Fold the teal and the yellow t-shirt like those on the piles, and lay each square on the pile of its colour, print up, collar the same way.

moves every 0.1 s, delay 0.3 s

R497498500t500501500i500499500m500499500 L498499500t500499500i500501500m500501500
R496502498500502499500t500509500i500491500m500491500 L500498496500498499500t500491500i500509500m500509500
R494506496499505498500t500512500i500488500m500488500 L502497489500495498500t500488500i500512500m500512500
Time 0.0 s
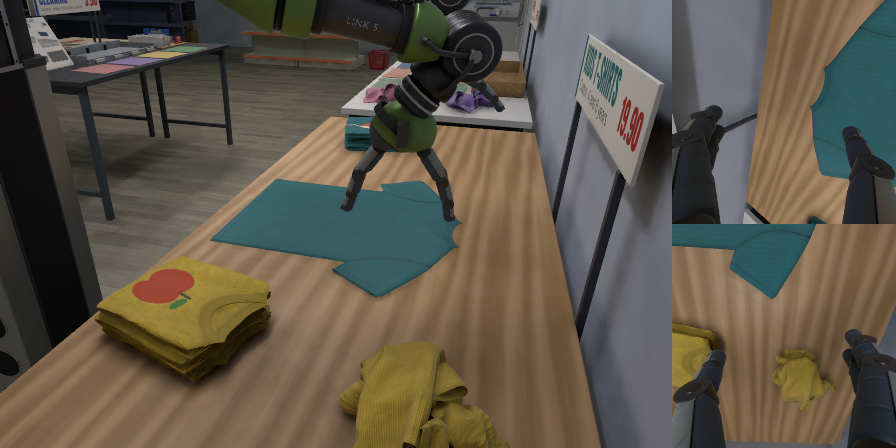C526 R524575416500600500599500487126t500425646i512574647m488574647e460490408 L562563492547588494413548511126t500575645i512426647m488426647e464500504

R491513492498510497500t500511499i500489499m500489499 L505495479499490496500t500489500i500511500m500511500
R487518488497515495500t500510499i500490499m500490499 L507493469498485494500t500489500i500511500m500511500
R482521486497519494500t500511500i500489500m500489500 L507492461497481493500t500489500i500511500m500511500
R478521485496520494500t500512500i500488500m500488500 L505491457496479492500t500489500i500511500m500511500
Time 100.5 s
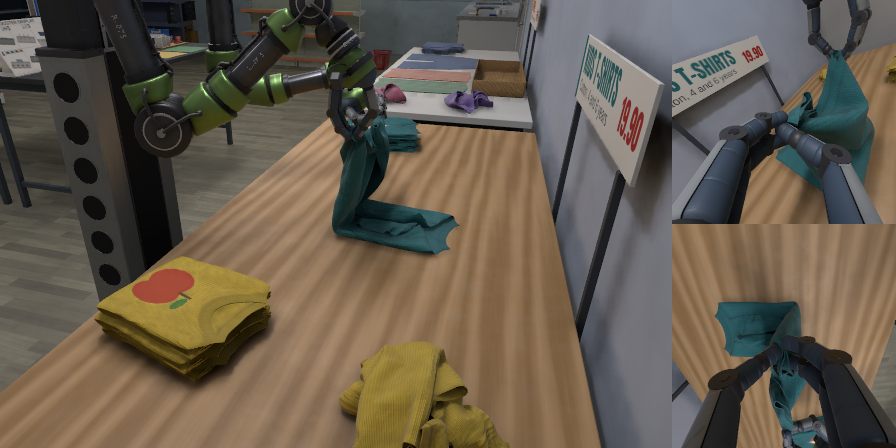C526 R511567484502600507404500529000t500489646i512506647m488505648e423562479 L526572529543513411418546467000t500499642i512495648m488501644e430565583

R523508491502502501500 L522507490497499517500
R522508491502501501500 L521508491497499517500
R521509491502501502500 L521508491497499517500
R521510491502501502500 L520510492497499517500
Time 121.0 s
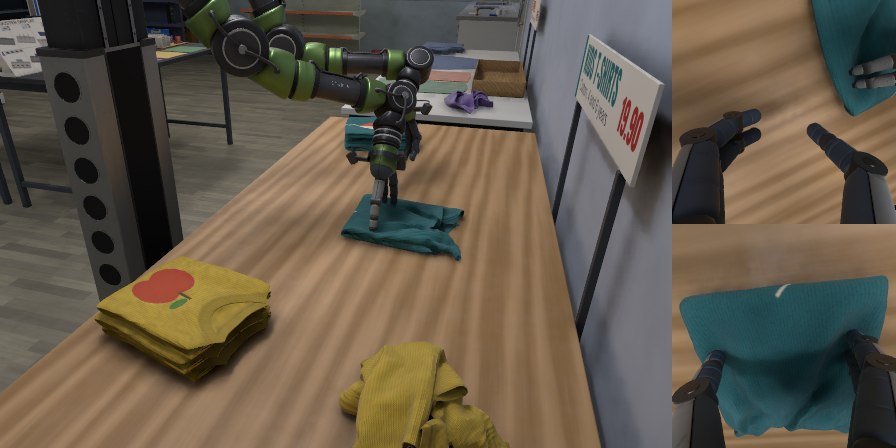C526 R526617500500600499530501595126t500425645i512574646m488574647e454529494 L541603555504596474430484430050t500534646i512467647m488467647e466540583

R490500502
R488499502
R487500502
R487499502
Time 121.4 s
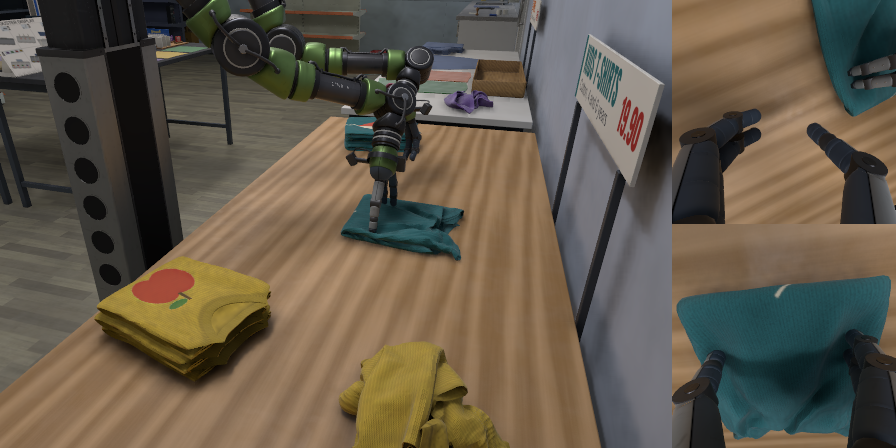C526 R525617501500600499530501595126t500425645i512574646m488574647e453529494 L541603555504596474430484430050t500534646i512467647m488467647e466540583

R488500503
R490499502
R493499502
hold
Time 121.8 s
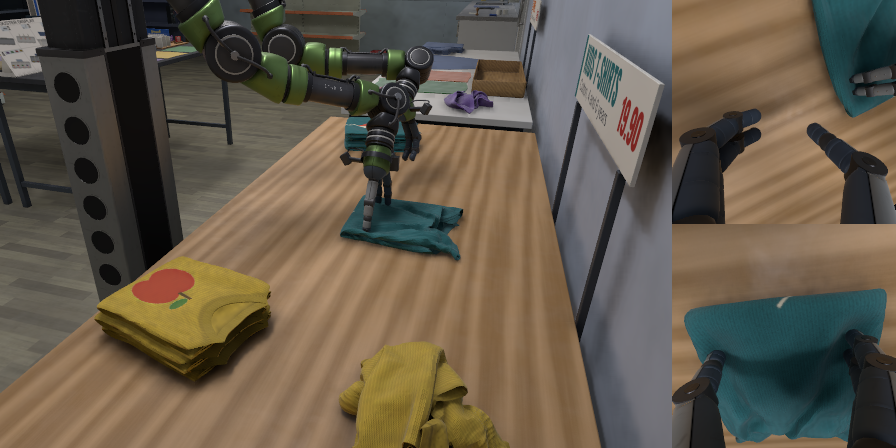C526 R522617501500600499531501595126t500425645i512574646m488574647e449533493 L541603555504596474430484430050t500534646i512467647m488467647e466540583

hold
hold
R499500499
hold
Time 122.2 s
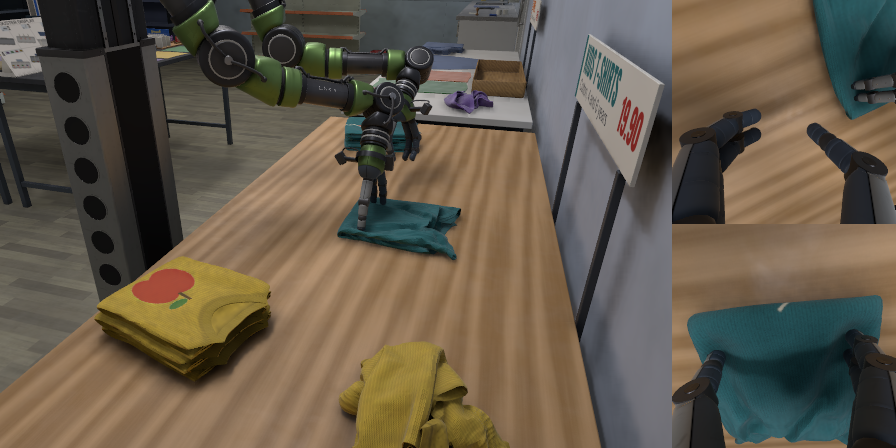C526 R520617502500600499530501595126t500425645i512574646m488574647e447533493 L541603555504596474430484430050t500534646i512467647m488467647e466540583

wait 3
L499497500
Re505490501 L499492499e502492500
R499500499e508482502 L499486499e502486500
Re512473503 L499482499e502480500
Re513471504 L498480500e502479500
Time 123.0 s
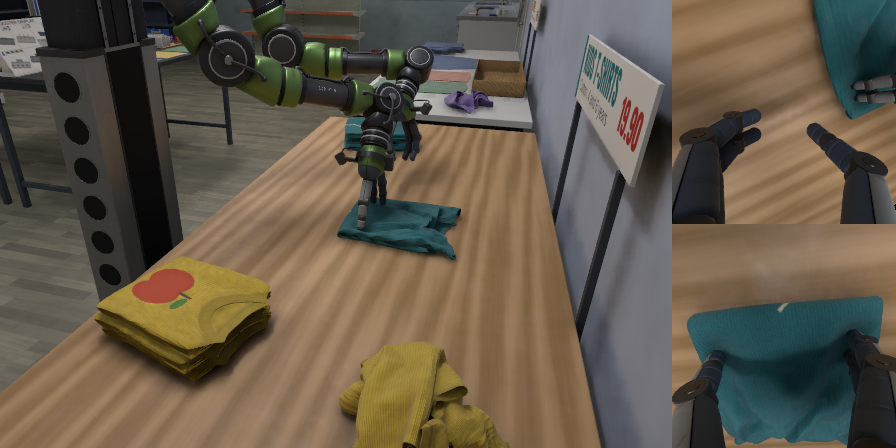C526 R520618502500600499530501595126t500425645i512574646m488574647e448533493 L541602555504596474430484430050t500534646i512467647m488467647e466540583

R498499500e513472504 L498481500e502480500
Re512476503 L499484500e502484500
L499490499e503489500
hold
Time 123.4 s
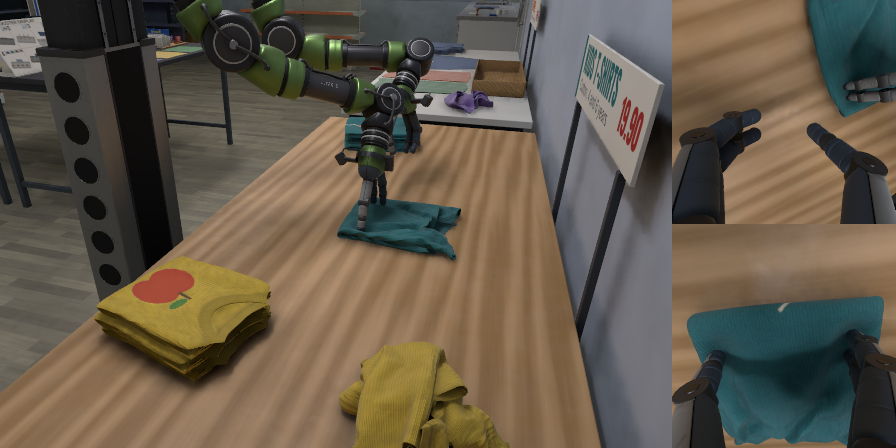C526 R520618502500600499530501595126t500425645i512574646m488574647e451525494 L541596555504596474430484430050t500534646i512467647m488467647e466534583

R499499499
hold
hold
R498501499501500500500
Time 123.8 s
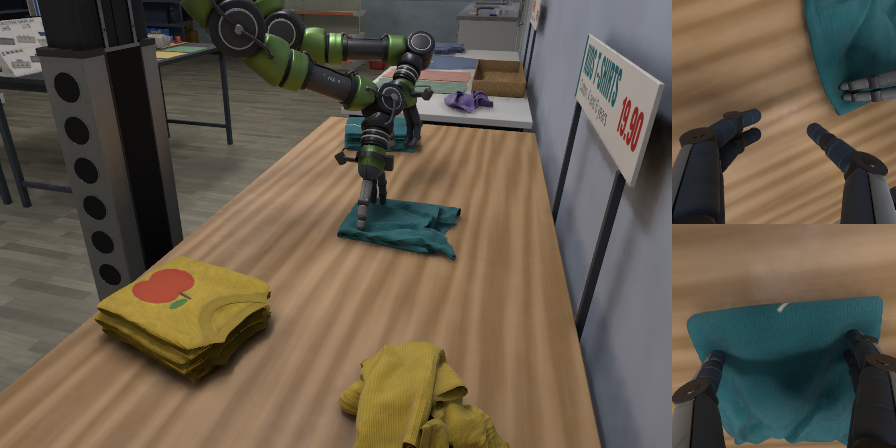C526 R520618502500600499530501595126t500425645i512574646m488574647e453521495 L542594555504596474430484430050t500534646i512467647m488467647e466531583

R498503499
hold
R498502499
R496501500500503500500
R494501502500505500500
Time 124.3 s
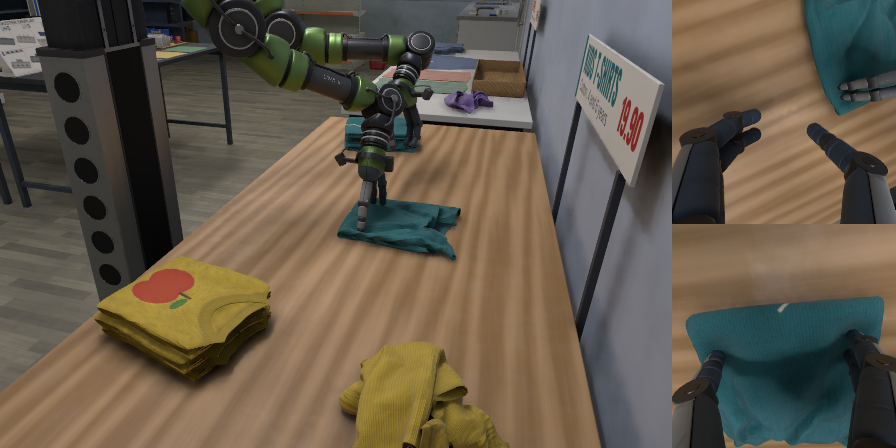C526 R520618502500600500530500595126t500425645i512574646m488574647e453520495 L541594555504596474430484430050t500534646i512467647m488467647e466532583

R490500504500509500500
R487500506500511500500
R485500507500513500500
R485500508500513500500
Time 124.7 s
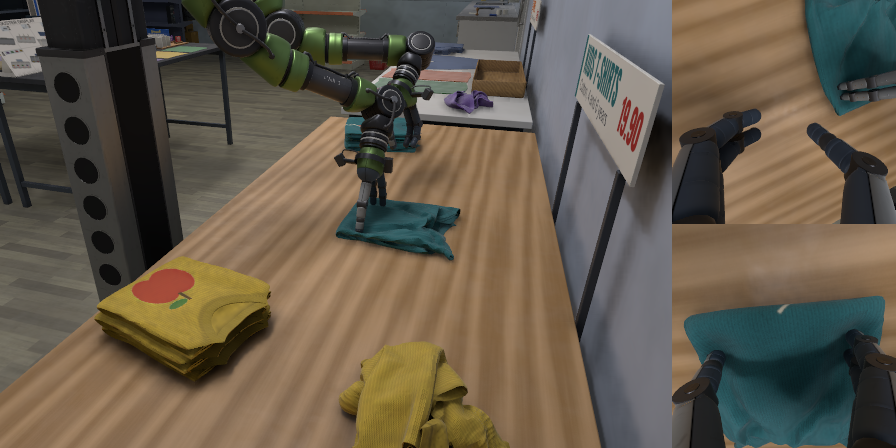C526 R519619503500600500535500594126t500425645i512574646m488574647e453520495 L541594555504596474430484430050t500534646i512467647m488467647e466532583

R485500508500514500500m500499500
R485500508500514500500
R486500508500514500500
R486500508500514500500i500500501
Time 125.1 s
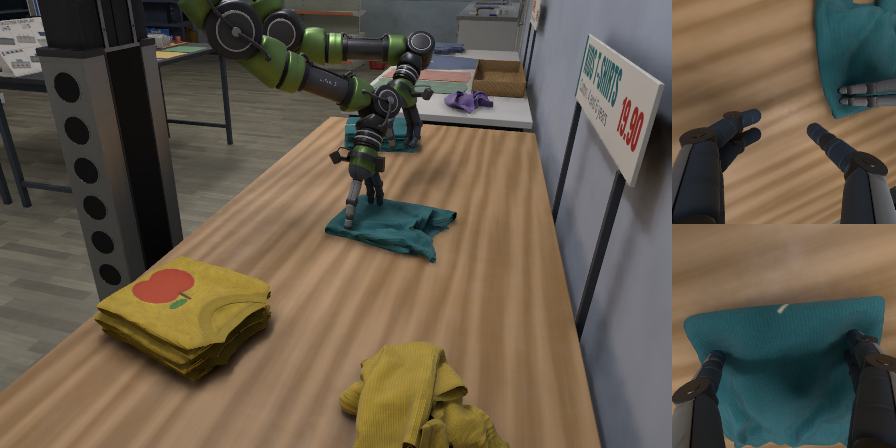C526 R515619505500600500548500588126t500425645i512574646m488574647e451522495 L541594555504596474430484430050t500534646i512467647m488467647e466532583

R487500508501514500500t500501501
R487500507501514500500
R487500507500514500500
R487500508500514500500
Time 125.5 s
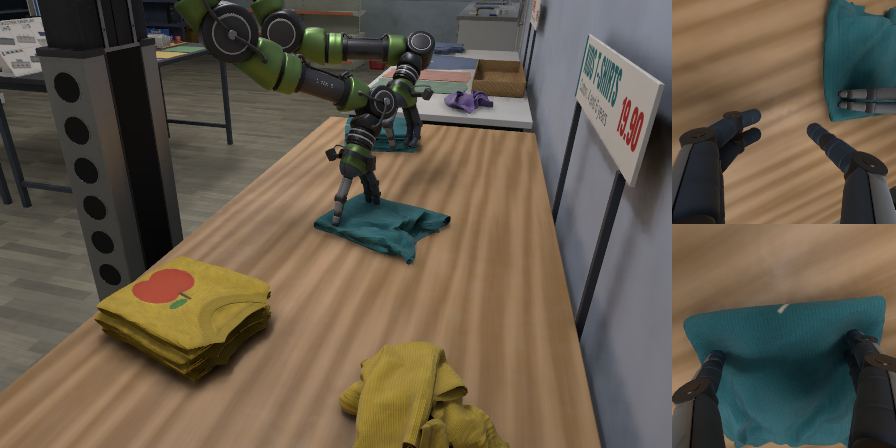C526 R511619508501600500561500579126t500425645i512575647m488574646e449523495 L541594555504596474430484430050t500534646i512467647m488467647e466532583

R488500508500514500500
R489500508500514500500
R490500507500514500500i500499500
R491500507501515501500
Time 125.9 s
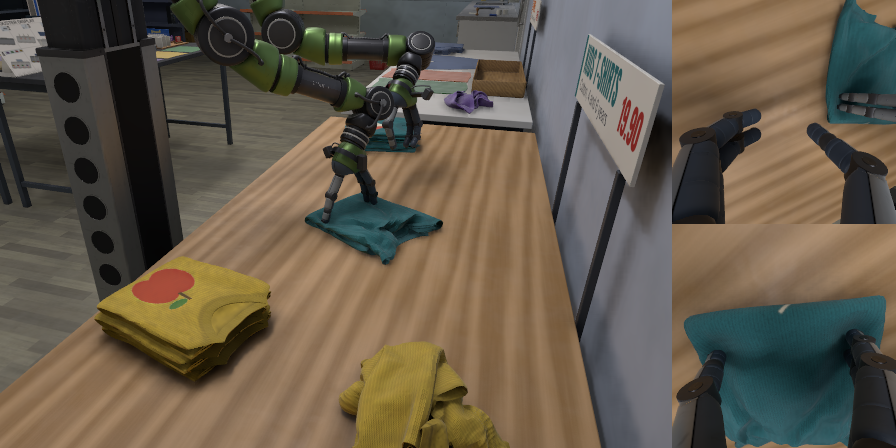C526 R507619510501600500573500569126t500425646i512574647m488574646e447525495 L541594555504596474430484430050t500534646i512467647m488467647e466532583

R491500507501515500500t500500499m500499501
R492500507501514500500i500499500
R493500506500512500500
R495500504500509500500i500500499
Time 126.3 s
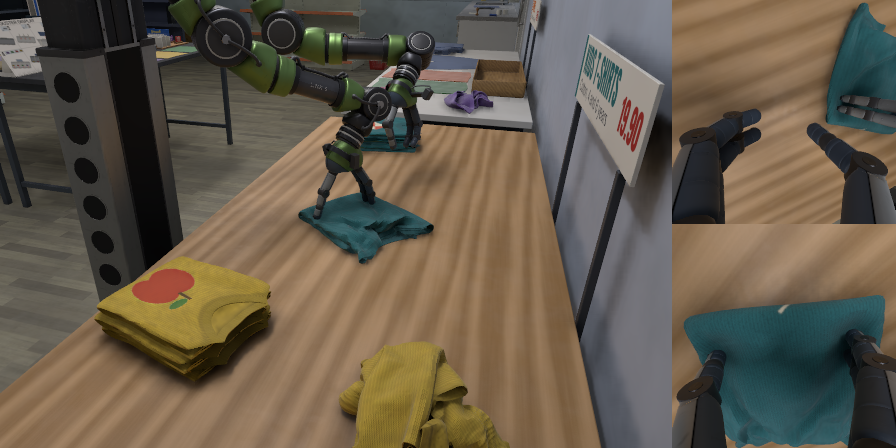C526 R505619513500600500583500556126t500425646i512574647m488574646e446525495 L541594555504596474430484430050t500534646i512467647m488467647e466532583

R496500502500506500500
hold
Rm500498500
hold
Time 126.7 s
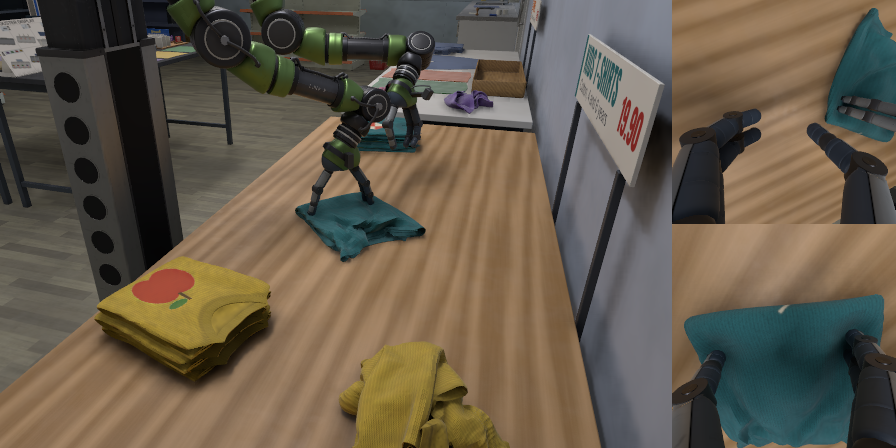C526 R503619515501600500588500547126t500425645i512574646m488574647e445525495 L541594555504596474430484430050t500534646i512467647m488467647e466532583

Rt500500501i500499501
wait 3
Rt500501500
Rm500500501
hold
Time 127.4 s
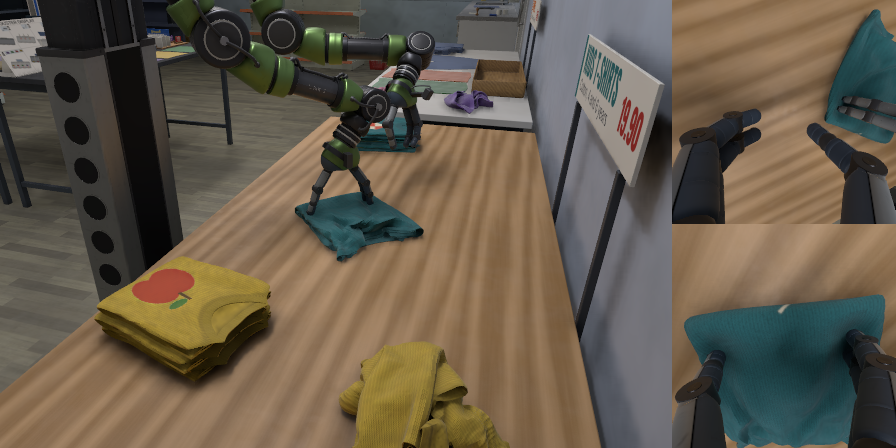C526 R503619515500600500589500546126t500425646i512574646m488574647e445525494 L541594555504596474430484430050t500534646i512467647m488467647e466532583

hold
Ri500499501
hold
hold
Rm500500499
hold
hold
Rt500499500
hold
hold
hold
Rt500501500i500499500
Rm500499501
hold
Ri500499500
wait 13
Rm500500499
hold
hold
hold
hold
Rm500500501
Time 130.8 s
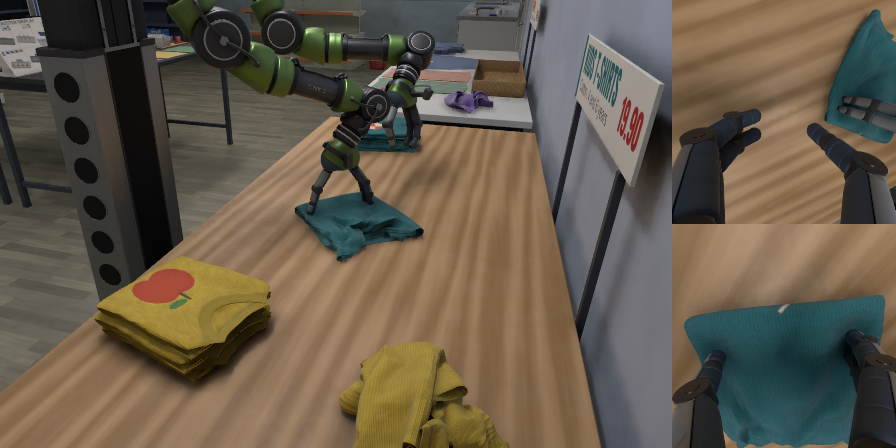C526 R503619515500600500589500546126t500425645i512574646m488574647e445525494 L541594555504596474430484430050t500534646i512467647m488467647e466532583

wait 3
R498500501500503500500
R497500503500506500500
R495500506500511500500i500499501
R494500508500514500500
R494500510500517500500
R494500511500518500500m500499500
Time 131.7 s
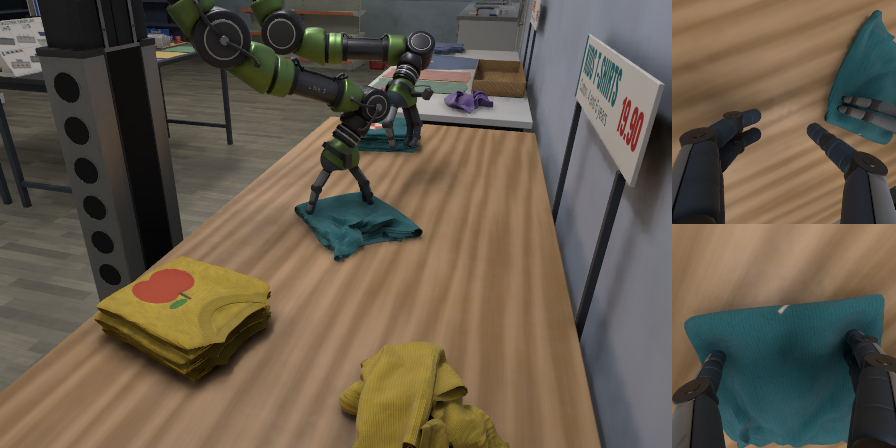C526 R502619516500600500591500541126t500425645i512574647m488574647e445525495 L541594555504596474430484430050t500534646i512467647m488467647e466532583

R494500512501518500500
R494500512501518500500
R494500512501518500500
R494500511500518500500i500499500
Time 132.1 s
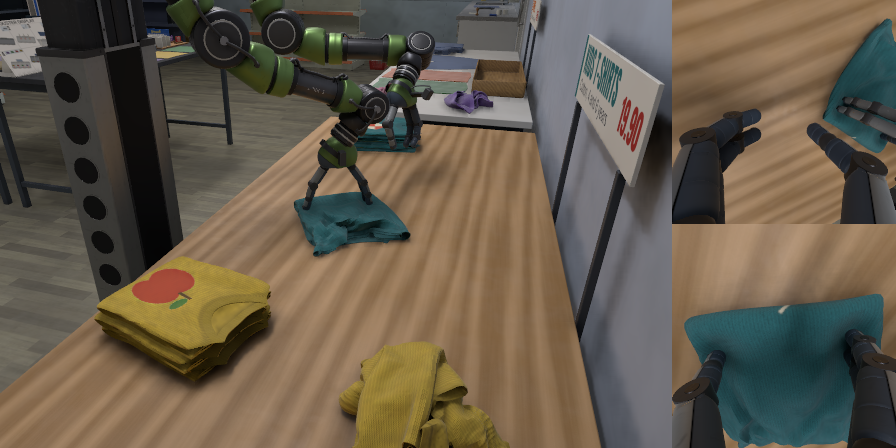C526 R501619519501600499597500523126t500425645i512574647m488574646e445526495 L541594555504596474430484430050t500534646i512467647m488467647e466532583

R495500511500518500500m500499501
R496500510500518500500
R496500509501518500500
R496500508501518500500
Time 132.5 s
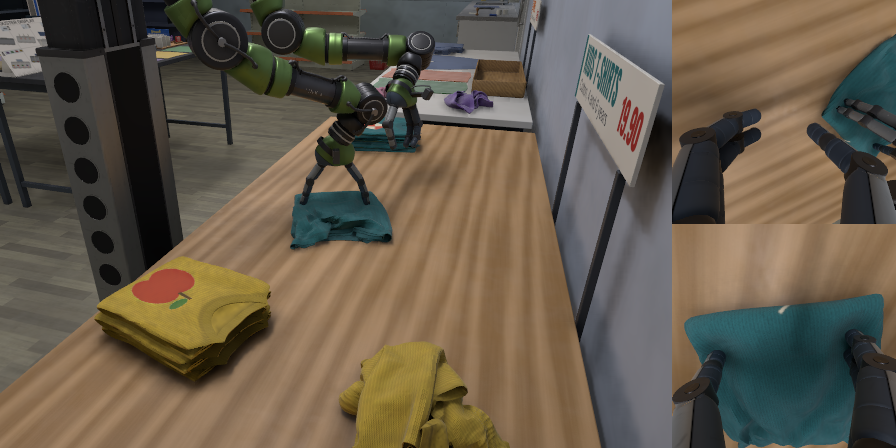C526 R499619523500600499600500503126t500425645i512574647m488574646e444526494 L541594555504596474430484430050t500534646i512467647m488467647e466532583

R497500506501518500500
R497500504500518500500
R498500502500518500500
R499500501500518500500m500499500
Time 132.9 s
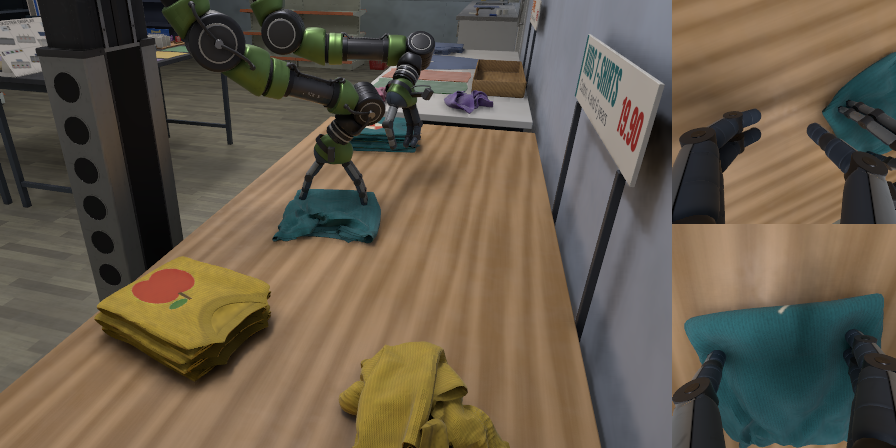C526 R499619526500600500599500484126t500425645i512574647m488574647e442527494 L541594555504596474430484430050t500534646i512467647m488467647e466532583

R500500500500519500500
R501500499501519500500t500500501
R502500498501519500500
R503500497501518500500i500500499
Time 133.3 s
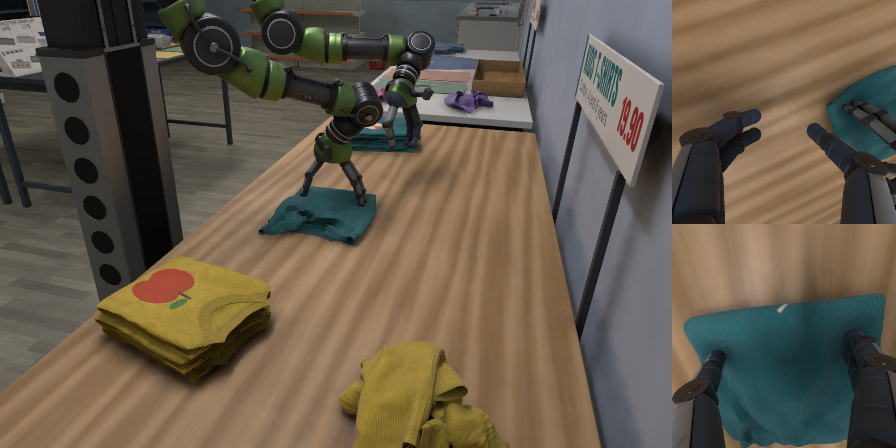C526 R499619526500600499593500464126t500425645i512574647m488574647e441528492 L541594555504596474430484430050t500534646i512467647m488467647e466532583

R505500497500518500500t500501500i500500499
R506500496500518500500i500501500
R506500496500518500500
R506500496500518499500t500501500
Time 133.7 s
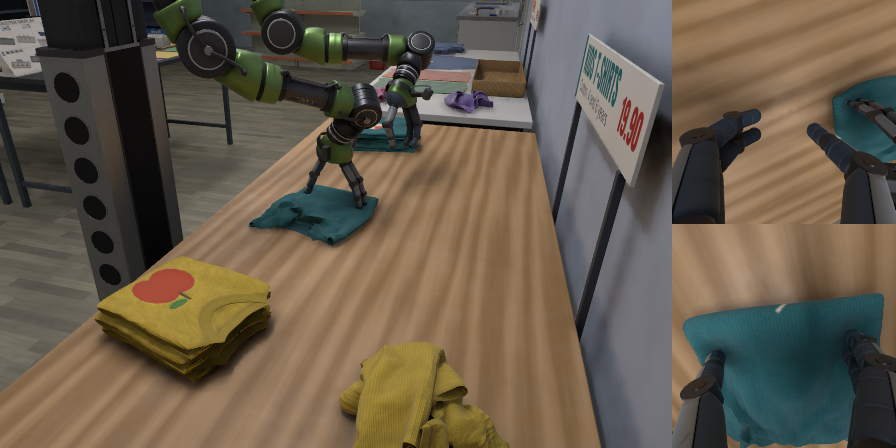C526 R500619526500600500584500446126t500424646i512573646m488573647e439529490 L541594555504596474430484430050t500534646i512467647m488467647e466532583

R507500496500518499500
R507500495500518499500
R508500494500518500500m500500499
R508500494500519500500m500501499
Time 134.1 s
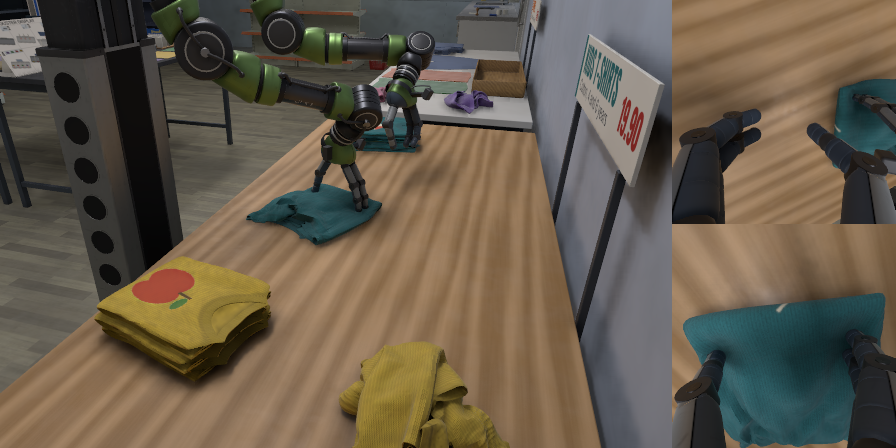C526 R502619525500600499572500431126t500425646i512574647m488573647e438530489 L541594555504596474430484430050t500534646i512467647m488467647e466532583

R508500495500519500500
R507500495500518499500
R507500494500518499500
R506500493500518499500
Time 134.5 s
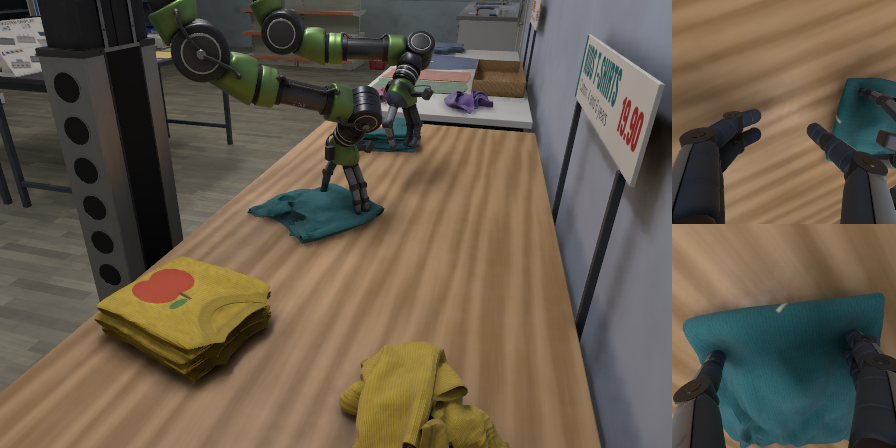C526 R505619523499600499557500418126t500425645i512574647m488574646e438530487 L541594555504596474430484430050t500534646i512467647m488467647e466532583

R506500492500518500500t500501500m500500501
R506500491500518500500
R507500490500518500500
R507500489500519499500
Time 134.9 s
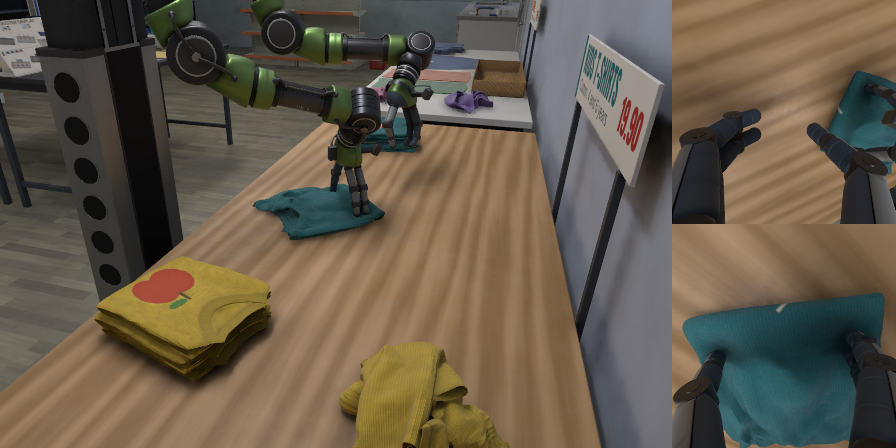C526 R507619522500600499539500408126t500425645i512574647m488574646e436531486 L541594555504596474430484430050t500534646i512467647m488467647e466532583

R506500487500518499500
R506500486500518499500
R506500485500518500500
R506500484500518500500
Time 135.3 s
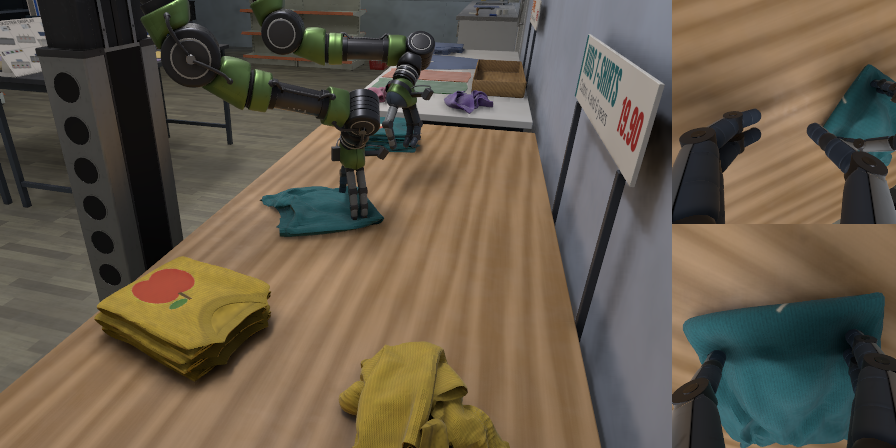C526 R509619519500600499520500402126t500425645i512574647m488574647e434532484 L541594555504596474430484430050t500534646i512467647m488467647e466532583

R506500483500518500500
R506500482500518499500
R506500482500518499500
R506500482500518499500t500501501
